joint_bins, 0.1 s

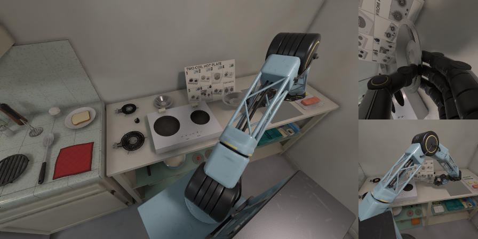R joints 69 50 -16 88 63 73 41, 380 -673 133, 70 24 -68, -63 -24 -74, 0, tips 0 -10 175, 30 9 177, 0 10 178, -30 6 177. Torso joints 554. Camera 4 160 841, 54 -36 -76, -55 -83 0

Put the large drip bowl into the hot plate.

128 128 128 128 128 128 129 0 128 128 128 128 128 128 128 128 128 128 128 128 128
